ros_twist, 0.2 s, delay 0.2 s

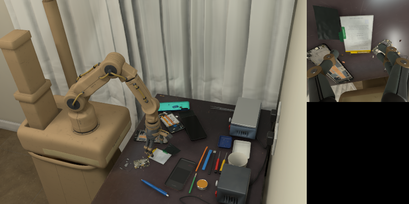R 346 56 790, 0 1 -100, -25 -97 0, 70, tips 0 -42 122, 10 42 123, -10 42 123. Camera 775 -833 1788, -34 72 -61, 93 36 -9

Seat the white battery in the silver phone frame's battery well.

twist: {linear: {x: -0.002, y: 0.004, z: -0.067}, angular: {x: -0.01, y: 0.00, z: -0.04}}
gripper: {position: 0.070}
thumb: {thumb_x: 0.000, thumb_y: 0.000, thumb_z: 0.000}
index: {index_x: 0.000, index_y: 0.000, index_z: 0.000}
middle: {middle_x: 0.000, middle_y: 0.000, middle_z: 0.000}
